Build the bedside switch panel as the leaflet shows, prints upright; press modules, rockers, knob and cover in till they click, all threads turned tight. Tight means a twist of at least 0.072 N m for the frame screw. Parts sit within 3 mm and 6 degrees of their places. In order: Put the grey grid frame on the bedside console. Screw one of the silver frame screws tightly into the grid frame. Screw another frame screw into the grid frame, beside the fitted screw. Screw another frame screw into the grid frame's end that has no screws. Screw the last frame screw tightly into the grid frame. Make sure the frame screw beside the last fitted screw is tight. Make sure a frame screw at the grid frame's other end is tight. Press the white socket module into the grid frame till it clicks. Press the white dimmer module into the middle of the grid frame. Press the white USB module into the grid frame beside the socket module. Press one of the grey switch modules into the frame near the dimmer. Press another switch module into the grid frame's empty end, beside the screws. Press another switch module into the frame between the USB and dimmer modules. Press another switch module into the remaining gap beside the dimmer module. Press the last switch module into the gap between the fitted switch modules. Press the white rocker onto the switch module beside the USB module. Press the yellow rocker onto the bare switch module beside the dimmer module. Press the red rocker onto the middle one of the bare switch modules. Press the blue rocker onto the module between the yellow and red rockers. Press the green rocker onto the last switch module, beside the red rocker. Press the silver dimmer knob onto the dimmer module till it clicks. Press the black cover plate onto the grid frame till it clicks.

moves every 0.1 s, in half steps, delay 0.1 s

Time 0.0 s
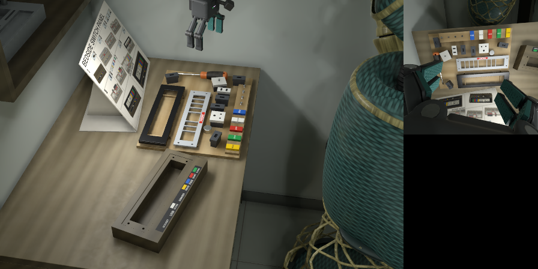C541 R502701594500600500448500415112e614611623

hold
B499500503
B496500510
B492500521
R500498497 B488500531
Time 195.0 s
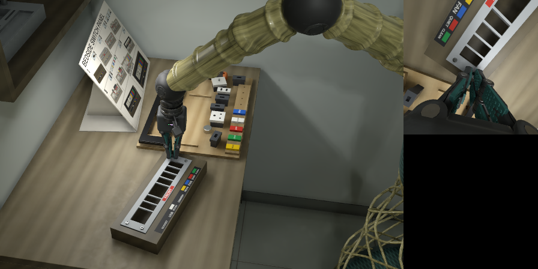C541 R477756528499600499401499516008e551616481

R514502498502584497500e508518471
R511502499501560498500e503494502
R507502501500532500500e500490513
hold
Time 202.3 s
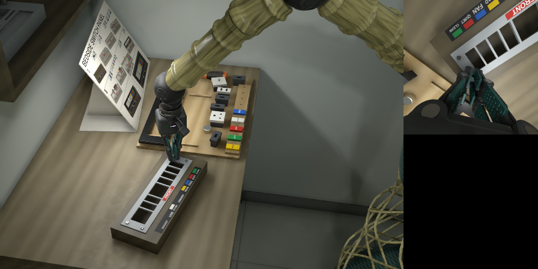C541 R476756527500600499401500485008e550609494

R508504499502608497500
R507502498501594498500e509532446
R506502499501572498500e506512477
R503502500501546498500
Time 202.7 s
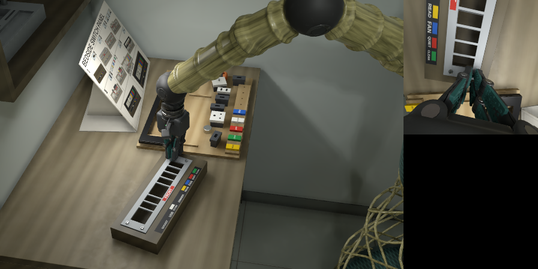C541 R478756527500600500417500556008e552616480

R503502500501522498500
hold
hold
R502502501500498500510
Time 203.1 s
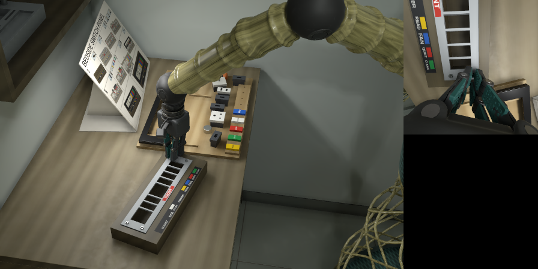C541 R478756526500600500427500569008e553617478

R502502501500498500508
hold
hold
R500500500500492500500
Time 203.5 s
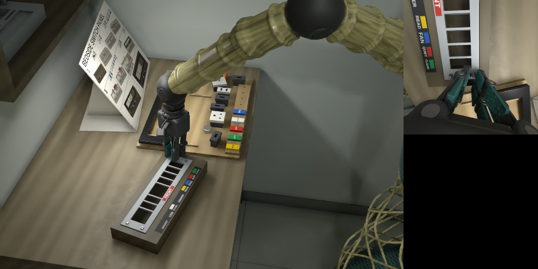C541 R478756526500600500427500568016e553617478

R496496502500454500500
R493492502502412501500
R492490504502394501500
R494492501500394500500
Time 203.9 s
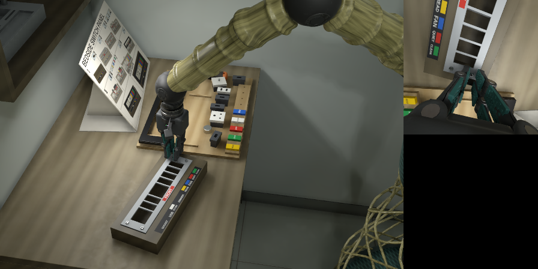C541 R477755527500600500405500530016e552613484

R493496499500394500500
R491498498500392500500
R492500497500394500500
R492498494500392500500
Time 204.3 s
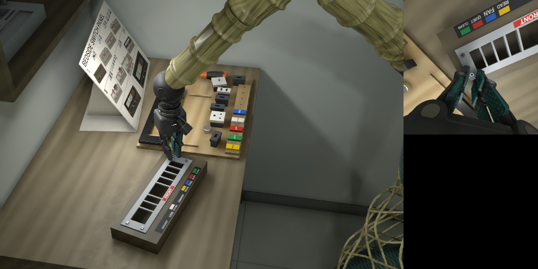C541 R475755527500600500413500450016e550605500

R496498492500394500500
R499500492500394500500
R499500492499394502500
R499500492500392500500
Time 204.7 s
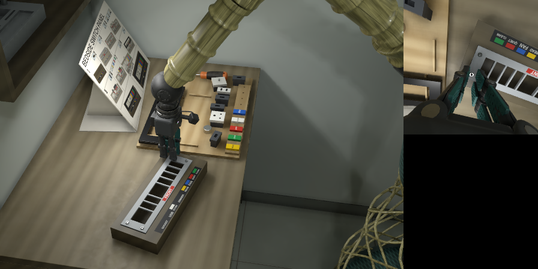C541 R474755525500600500488500401016e548601521

R501498493500394500500
R502498491500394500500
R506498492500392500500
R508500493500394500500
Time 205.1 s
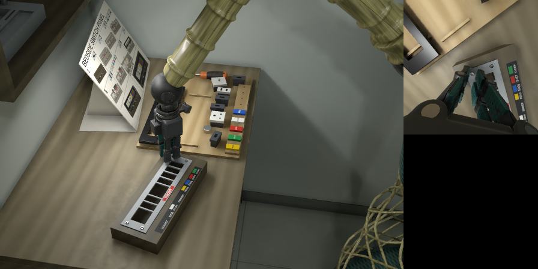C541 R475754523500600500564500423016e546600536

R508500493499394502500e495506568
R508500496499394502500
R510498497500394500500
R508498499500394500500
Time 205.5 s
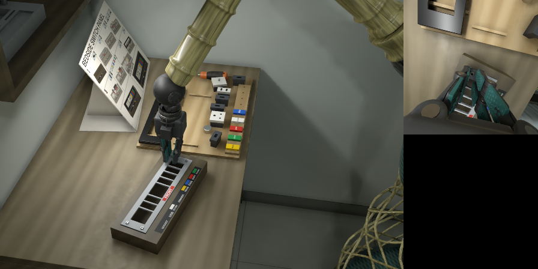C541 R476754522500600500600500494016e546602552

R507500501500392500500
R508502503500394500500
R508500503500394500500
R506500505500394500500
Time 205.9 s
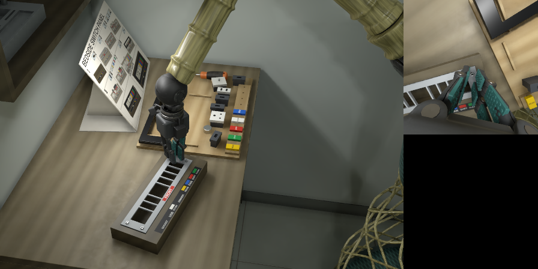C541 R478755523500600500579500561016e545606565

R505504507500392500500
R504506508500396500500
R502506507500416500500
R502504504500440500500
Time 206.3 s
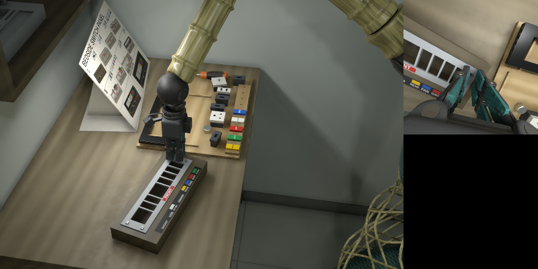C541 R478756525500600500505500600016e545616583

R502502501500468500500
hold
R501498498
hold
R500498500500500500484
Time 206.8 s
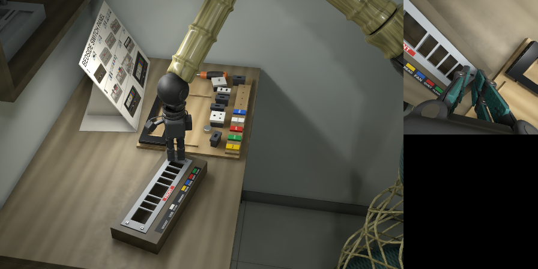C541 R479756525500600500491500600016e545618585

R500500500
hold
hold
R501500498500508500500
